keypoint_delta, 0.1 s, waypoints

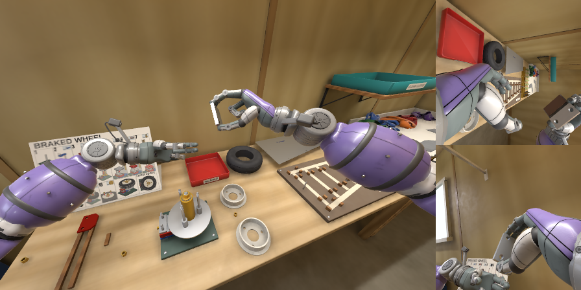R 3 140 364, -93 37 1, -25 -65 72, 55, tips 15 12 124, 23 82 125, 6 82 125, -10 42 56. L -88 241 362, 97 -17 -17, -24 -59 -78, 64, tips 15 -7 124, 24 -86 126, 6 -86 125, -10 -40 66. Base. Head 1 33. Camera 1373, 0 54 84, 100 0 0

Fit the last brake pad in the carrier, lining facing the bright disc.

R499467498496489510503506490t501518498i499491500m500491499r500500500 L491495502500521484501515489t500500500i500501500m500501500r500500500 B500500500 E501499
